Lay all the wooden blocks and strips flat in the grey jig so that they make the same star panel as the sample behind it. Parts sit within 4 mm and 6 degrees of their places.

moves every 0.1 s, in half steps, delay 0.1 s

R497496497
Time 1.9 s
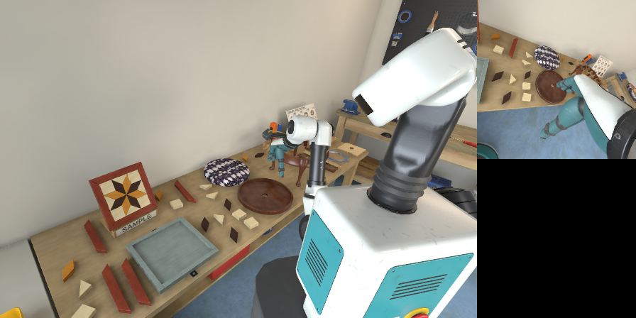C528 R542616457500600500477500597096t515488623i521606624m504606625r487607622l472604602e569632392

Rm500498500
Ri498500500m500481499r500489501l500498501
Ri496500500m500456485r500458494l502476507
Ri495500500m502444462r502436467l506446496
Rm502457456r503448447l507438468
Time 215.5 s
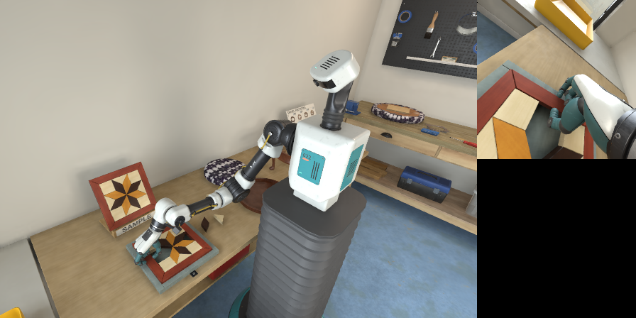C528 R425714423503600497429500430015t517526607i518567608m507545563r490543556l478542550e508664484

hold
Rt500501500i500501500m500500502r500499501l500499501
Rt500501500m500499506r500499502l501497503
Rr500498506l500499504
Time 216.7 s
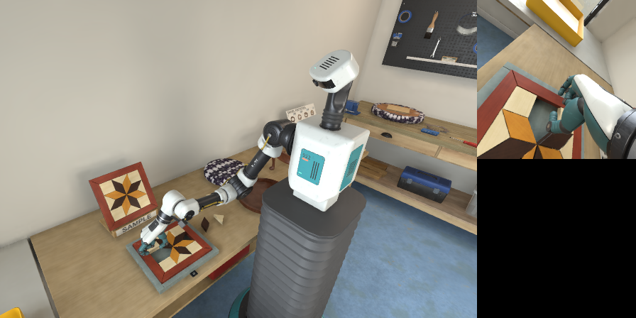C528 R431706430500600500421500439025t517520607i516575608m507544574r490540566l478539559e512665491

R570498585500540500500
R572498585502540498500
R574500587502540498500
R572498585500542500500
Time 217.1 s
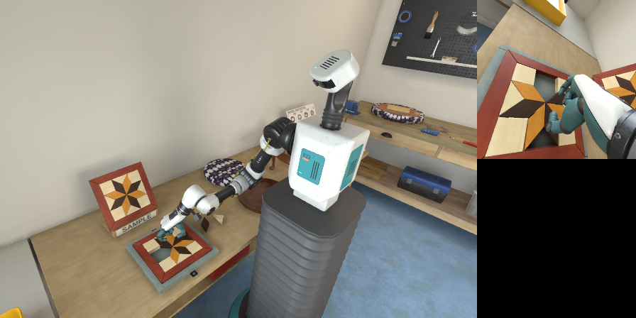C528 R445706447500600500407500462025t517519607i516575608m507544574r490540566l478539559e524664509

R572500585500542500500
R572498583500542498500
R570500585500540498500
R570502585502540498500
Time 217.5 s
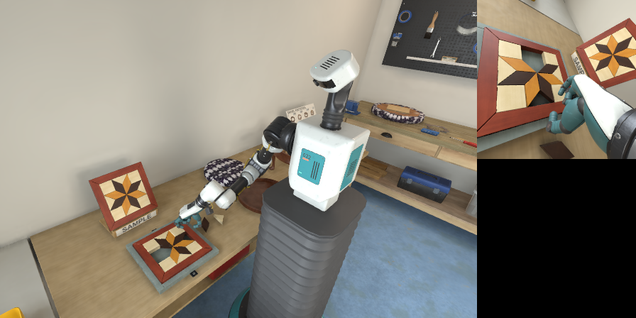C528 R459706464500600500401500490025t517519607i516575608m507544574r490540566l478539559e535656526

R568508583502540500500
R558514566500534500500
R543520550500526500500
R524514526500514498500
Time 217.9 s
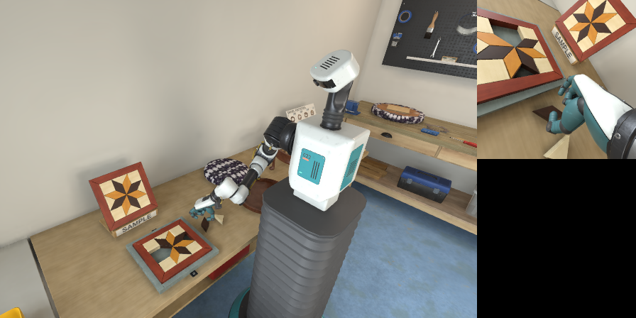C528 R472708479500600500401500515025t517519607i516575608m507544574r490540566l478539559e544646538

hold
hold
hold
hold
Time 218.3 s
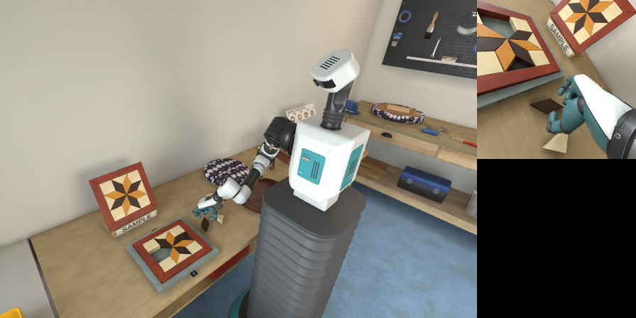C528 R474709482500600500402500519025t517519607i516575608m507544574r490540566l478539559e547644540

R500498496
R499498494
hold
hold
hold
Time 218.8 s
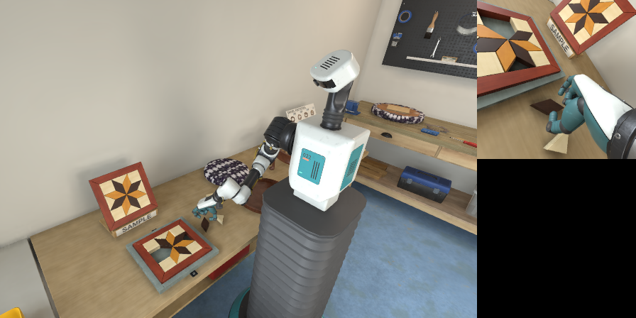C528 R474709481500600500402500519025t517519607i516575608m507544574r490540566l478539559e547645539

R500518498
R500536498
R500540498
R500526496t500504500i501495500
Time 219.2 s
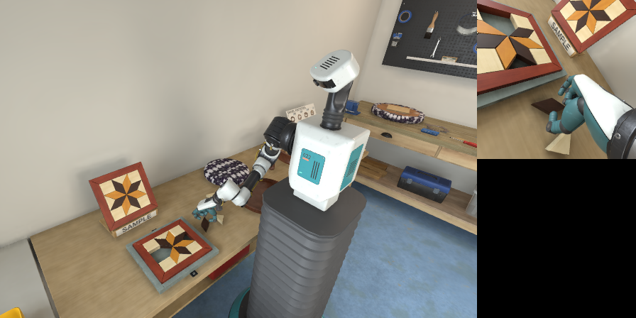C528 R474713481501600500402501519025t517519607i516575608m507544574r490540566l478539559e549647537

R500514498
Ri501495500
R500500498t500503500i500495500
Rt500499499i500499499
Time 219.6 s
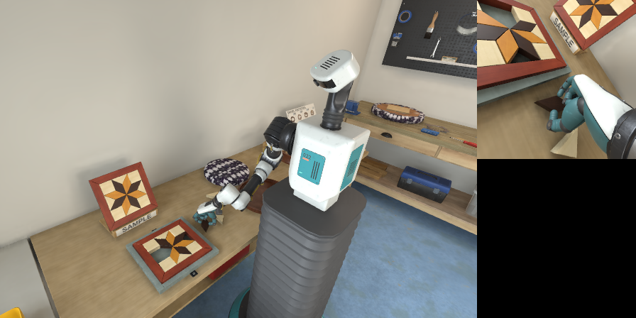C528 R474717481500600500402501519019t517523607i517570608m507544574r490540566l478539559e551650534

Rt500501499i500497499m500500499r500500499
Rt500504498i501495497m500500497r500500497l501501498
Rt500506498i501495498
R500486498t500507498i501493498m500500497r500500497l501501497
R500466496m500500497r500500497
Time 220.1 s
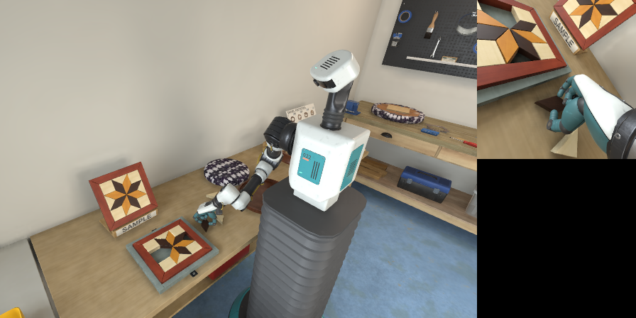C528 R474717481501600500402501519019t517523606i517570608m507544571r490540563l479540557e551650534

R495448489502504500500m500500497l500500498
R486442477502508500500m500500497r500500497l500500498
R472450457500514500500
R458468436500518500500m500500497r500501497l500501498
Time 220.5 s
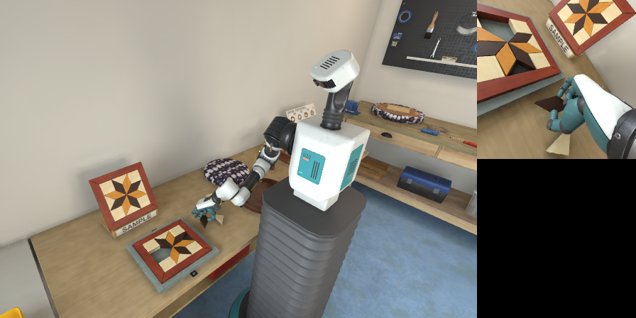C528 R472708479500600500402500522019t517523607i517569608m507544567r490540560l479540555e548648536

R448482419500524500500
R444492410502528500500m500500497r500501498l500501498
R441496408502530500500
R441498408500528500500m500501498r500501498l500501498
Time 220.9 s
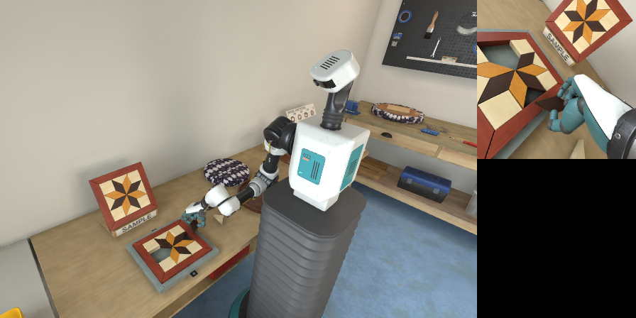C528 R462705464500600500408500538019t517523607i517569608m507544564r490541558l478541552e545665512

R442498408500528500500
R442498408500528500500
R442498408500528500500r499501499
R440500410500528502500
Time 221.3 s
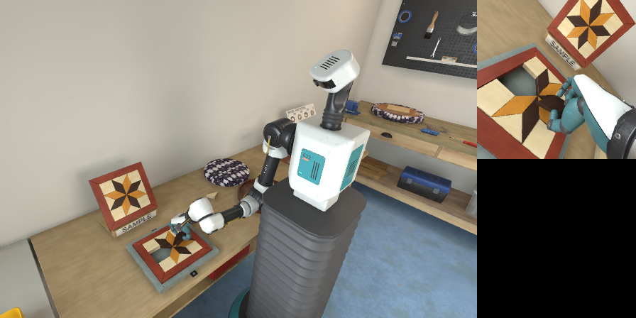C528 R450705446501600500417501555019t517523607i517569608m507545563r490542556l478542551e536673482

R448502419500526502500
R460508436500520500500
R476508458500514500500
R490504481
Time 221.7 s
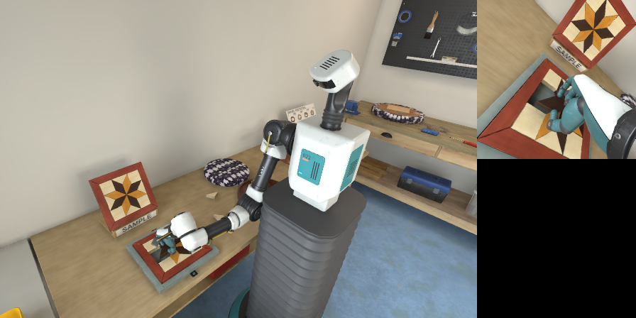C528 R440707431501600500426501568019t517523607i517569608m507545563r490543556l478542551e524669461

hold
hold
hold
R502496500
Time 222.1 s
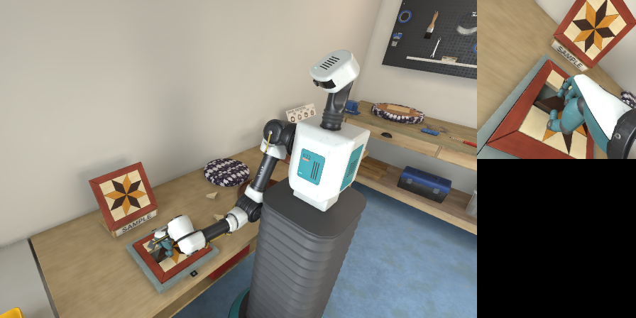C528 R439707430501600500428500569019t517523607i517569608m507545563r490543556l478542551e523668458

R502496502
hold
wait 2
R504500502493500505500
R506508503485500509500
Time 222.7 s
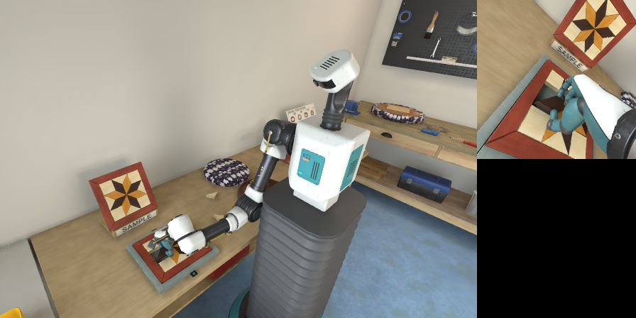C528 R439707430500600500428500569019t517523607i517569608m507545563r490543556l478542551e523668459

R506516503
R504518500494500503500
R502516500
R502514498500502502500t500504499i501494498
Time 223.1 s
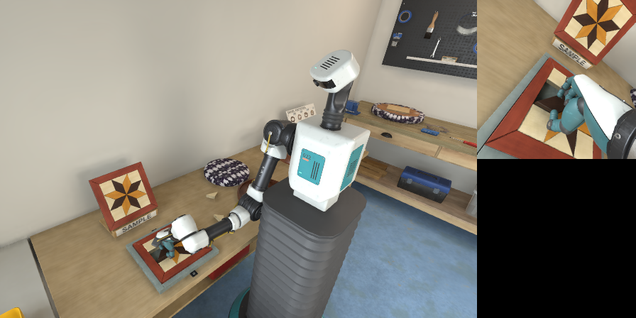C528 R439710430496600493427502569019t517523607i517569608m507545563r490543556l478542551e525670462

R502508498t500501499i500498499
R502502498500502500500t500499500i500501500
Rt500497500i500503500
R502498500
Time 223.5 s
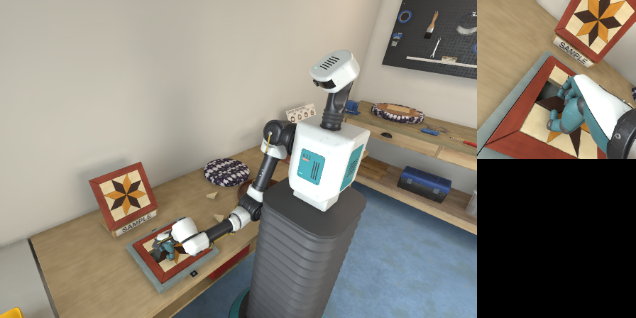C528 R439712430496600493428502570020t517523607i517570608m507545563r490543556l478542551e526670462

Rt500499500i500503500m500499503r500499502l500499502
Rm500499507r500499503l500499503
Rm500498508r500498507l501498506
R500496502498500498500m500499507l500499504
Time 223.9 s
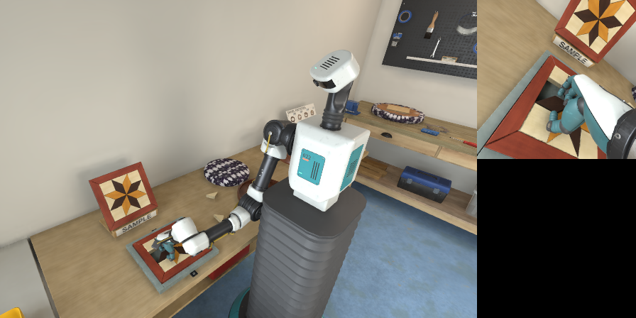C528 R439713430496600493428502570023t517521607i517573608m507544567r490541558l478541553e526670462

R498496504495500493500m500500505r500499503
R498496504489500489500r500500502l500500502
R500500502485500485500r500500502
R502500498485500487500
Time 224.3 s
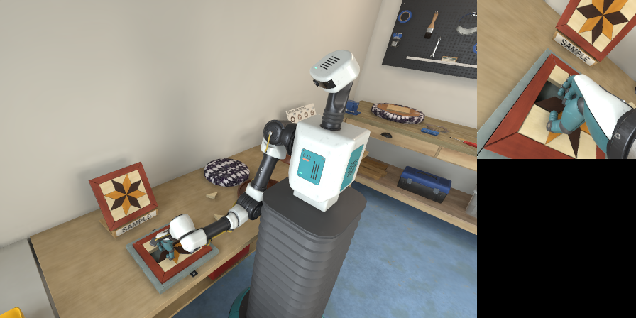C528 R439713431501599488429509570022t517521607i517573608m507543574r490540563l478540557e524669463

R504500496491500491500r500500502l501500501
R507498495r500500502
hold
Rl500499501
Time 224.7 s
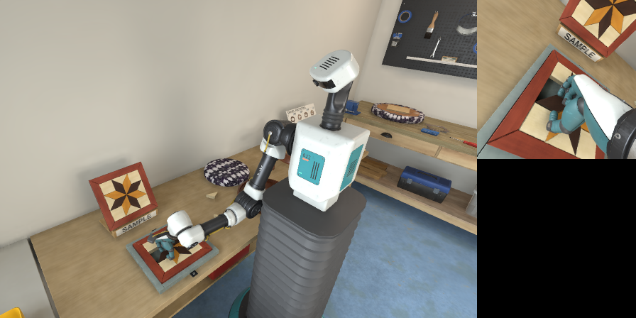C528 R440713430507598483429517569023t517521607i517573608m507543574r490540565l479540558e522669465

hold
hold
R504498498
R506498497
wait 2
